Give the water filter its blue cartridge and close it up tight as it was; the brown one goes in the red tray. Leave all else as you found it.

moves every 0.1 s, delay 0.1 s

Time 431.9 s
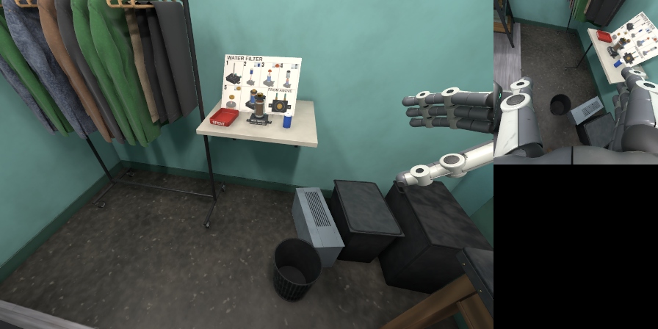C539 R581553334437555555546470583152t500408676i530590678m500590678r470590678e542526243 E518539

hold
Ri500503499r500503499
Ri500513494r500513494
Ri500520490r500520490
Ri500528483r500528483
Ri500522485r500522485
Ri500512491r500512491
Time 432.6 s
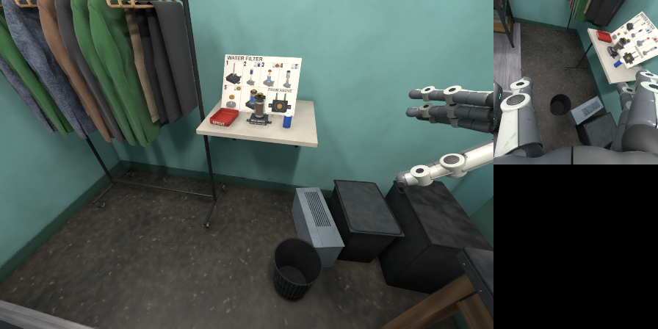C539 R582553334437555555546470583152t500407676i530615665m500590678r470615665e542526243 E518539

Ri500506495r500506495
Ri500503497r500503497
Rt500501500m500499500
R501499499t500509500m500491500
Rt500512500m500488500
R501499499t500511499m500489499
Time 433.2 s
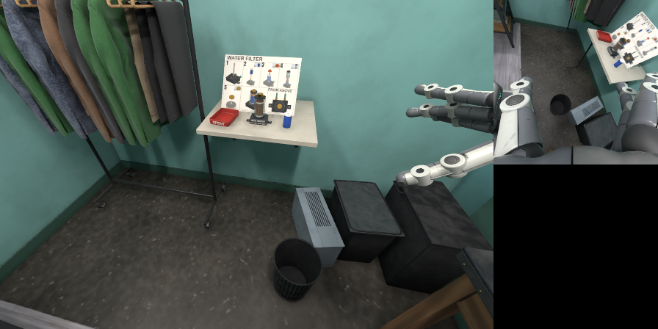C539 R582553334437555555546470583152t500410676i530621660m500587679r470621660e543526243 E518539

Rt500509499m500490499
Rt500507500m500489500
Rt500507500m500488500
Rt500507500m500488500
Rt500507500m500488500
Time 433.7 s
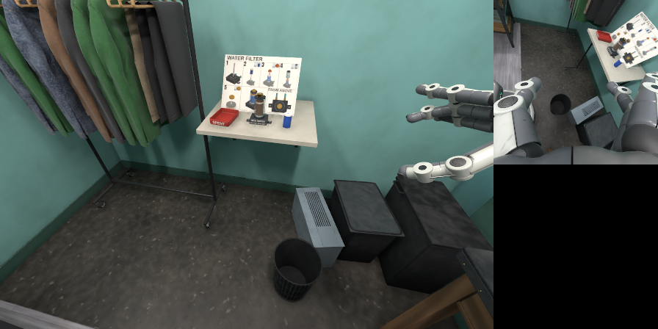C539 R582552333437555555546470583120t500425676i530621660m500568678r470621660e543526243 E518539

Rt500508500m500488500
Rt500508499m500488500
R500495500t500509500m500488500e500495500
R500488500t500509500m500488500e500488500
R500481500t500510500m500488500e500482500
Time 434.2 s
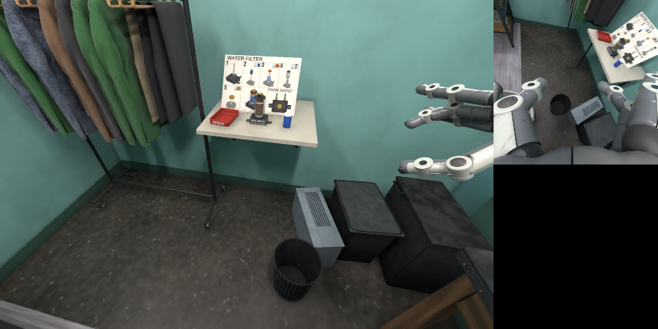C539 R582552333436555555546470583091t500435676i530621660m500550678r470621660e543526243 E518539

R500475500t500510500m500488500e501480500
R500475500t500510500m500489500e501480500
R500479500t500509500m500495500e500480500
R500480500t500511500m500496500e500480500
R500480500t500512500e500480500
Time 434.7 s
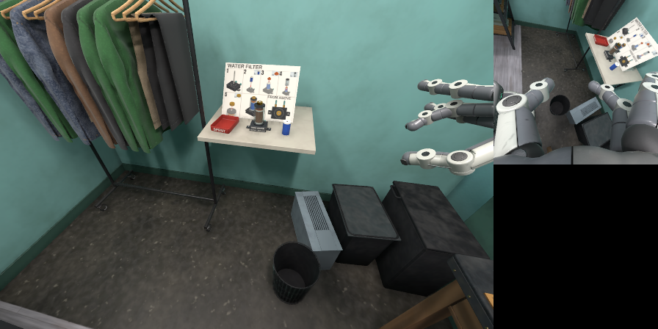C539 R582550333437555555546470583062t500449676i530621660m500534678r470621660e543526243 E518539

R500481500t500512500e500480500
R500486500t500507500e499480500
R500493500t500506498i500502498m500488497r500502498e499486500
Rt500505500i500504497m500499500r500504497
Rt500509498i500502498m500490497r500502498
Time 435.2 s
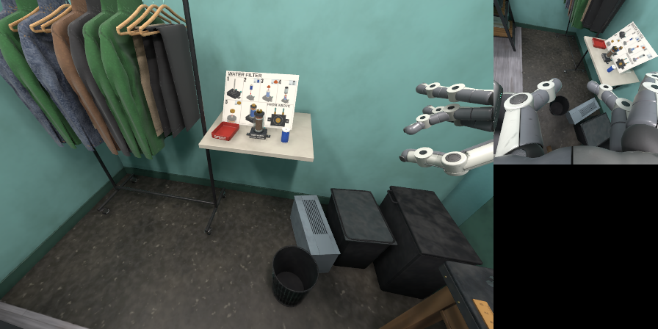C539 R582552333437555555546470584045t500462676i530621660m500530678r470621660e543526243 E518539

Rt500503500i500504496m500506501r500504496
Ri500502498m500505501r500502498
Rt500499501
B500500502
B501500508
